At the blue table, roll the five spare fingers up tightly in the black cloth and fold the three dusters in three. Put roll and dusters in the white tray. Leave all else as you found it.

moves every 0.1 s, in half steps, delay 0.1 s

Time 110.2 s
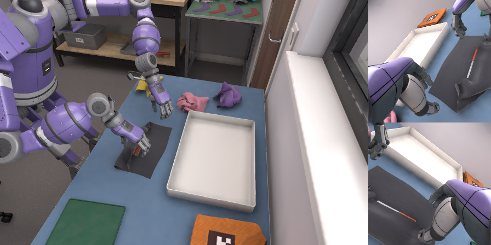C544 R457672397497600501597503478063t515508624i521586625m504586625r487587622e370641366 L477671443497600500434498575039t514480624i521426625m504426625r487425622e452587528

R487508549500500494500 L522494528
R490514546501500496500 L520492527
R490524539499500496500 L520494527e496484514
R492528532 L516496524
R494524521 L511496515
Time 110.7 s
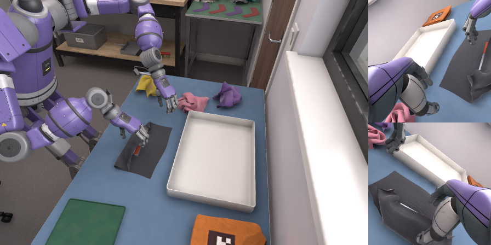C544 R454675410502600500598498478073t515503624i521591625m504591625r487592622e369646372 L483669451500600500434500575039t514480624i521426625m504426625r487425622e451584533

R496518514 L508498510
L504498505
hold
hold
hold
R500502500
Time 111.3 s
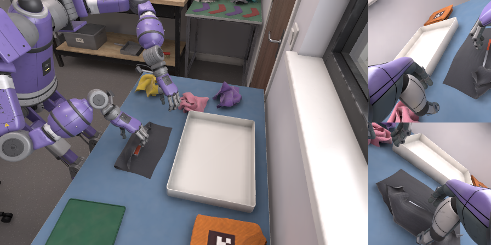C544 R453679413502600500598498478073t515503624i521591625m504591625r487592622e368648374 L484668453500600500434500575039t514480624i521426625m504426625r487425622e450583535

R500504500
R500506500
R500508500499500498500
R500512500
R500512500
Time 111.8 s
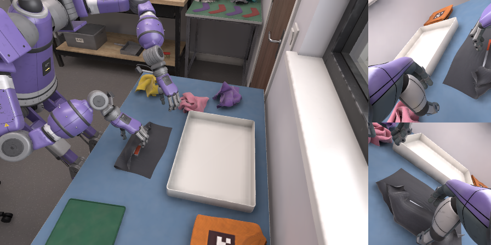C544 R453681413503600499598497478073t515503624i521591625m504591625r487592622e368649374 L484668453500600500434499575039t514480624i521426625m504426625r487425622e450583535

R500512500
R500512500
R500512500
R500512500
R500512500
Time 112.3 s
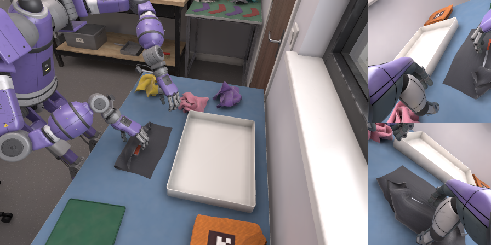C544 R453684413503600499598497478073t515503624i521591625m504591625r487592622e367649375 L484668453500600500434500575039t514480624i521426625m504426625r487425622e450583535

R500510500e499498496
R500508500
hold
R500502500
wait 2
Rt500502500i500499500m500499500
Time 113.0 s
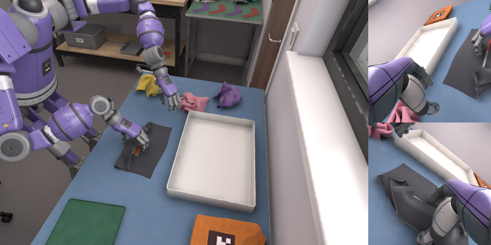C544 R453686413503600499598497478073t515503624i521591625m504591625r487592622e366649375 L484668453500600500434500575039t514480624i521426625m504426625r487425622e450583535

Rt500507500i500494500m500493500r501494500
Rt500512500i500488500m500488500r501489500
Rt500512500i500488500m500488500r500489500
Rt500511500i500489500m500489500r500488500
Rt500503500i500499500m500499500r500494500
Rt500505500i500499500m500500499r500499499
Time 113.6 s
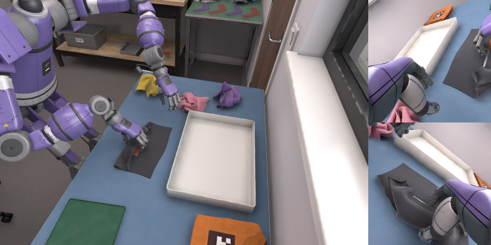C544 R453686413503600499598497478053t515512625i521579626m504580626r487580622e366649375 L484668453500600500434500575039t514480624i521426625m504426625r487425622e450583535

Rm500500499r500498499
Rm500499500r500499499
Rr500499500
hold
hold
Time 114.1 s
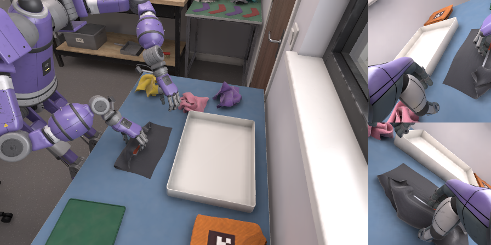C544 R453686413503600499598497478054t515511625i521580626m504580625r487579622e366649375 L484668453500600500434500575039t514480624i521426625m504426625r487425622e450583535

hold
hold
hold
hold
hold
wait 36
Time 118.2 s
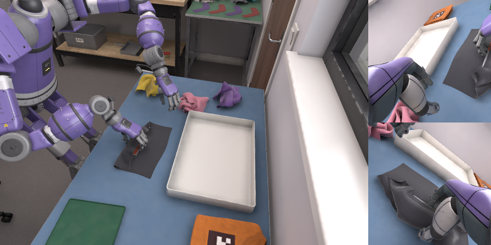C544 R453686413503600499598497478054t515511625i521580626m504580625r487579622e366649375 L484668453500600500434500575039t514480624i521426625m504426625r487425622e450583535

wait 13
R500500500501500504500
R502498499503500509500
R504496499504500511500
R504496499502500512500
R502496499502500512500
R502496499504500511500
